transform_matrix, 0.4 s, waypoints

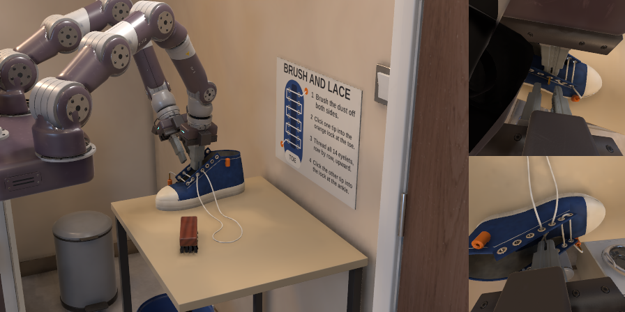R 490 3 105, -3 14 -99, -100 3 4, 2. L 491 56 110, 7 -63 -77, -100 -3 -7, 21. Base. Camera -353 -1557 782, 50 80 -35, 85 -53 -1
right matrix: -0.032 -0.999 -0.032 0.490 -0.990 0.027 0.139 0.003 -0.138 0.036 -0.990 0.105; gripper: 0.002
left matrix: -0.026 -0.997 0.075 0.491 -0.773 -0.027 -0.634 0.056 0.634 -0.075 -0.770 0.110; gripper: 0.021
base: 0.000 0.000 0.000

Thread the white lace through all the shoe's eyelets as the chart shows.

right matrix: -0.032 -0.999 -0.032 0.490 -0.990 0.027 0.140 0.003 -0.139 0.036 -0.990 0.105; gripper: 0.000
left matrix: -0.079 -0.996 0.048 0.490 -0.818 0.037 -0.574 0.042 0.569 -0.084 -0.818 0.098; gripper: 0.009
